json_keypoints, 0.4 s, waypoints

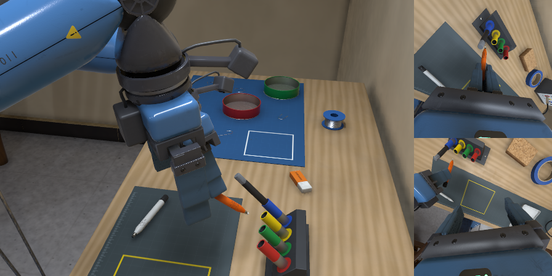R 478 -36 240, 12 8 -99, 56 -83 0, 94. L 493 110 126, 41 -10 -91, 54 -78 33, 11. Camera 581 -415 542, -16 84 -53, 98 18 0
{"right": {"points": [463.7, -45.6, 358.5, 446.2, 11.7, 239.9, 509.7, -83.0, 239.6]}, "left": {"points": [444.1, 122.5, 235.3, 501.0, 98.3, 131.3, 484.6, 122.3, 121.3]}}

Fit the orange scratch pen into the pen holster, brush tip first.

{"right": {"points": [463.6, -45.6, 358.5, 446.2, 11.7, 239.9, 509.6, -83.0, 239.6]}, "left": {"points": [470.7, 131.5, 255.8, 512.2, 83.1, 153.7, 503.2, 98.6, 144.6]}}
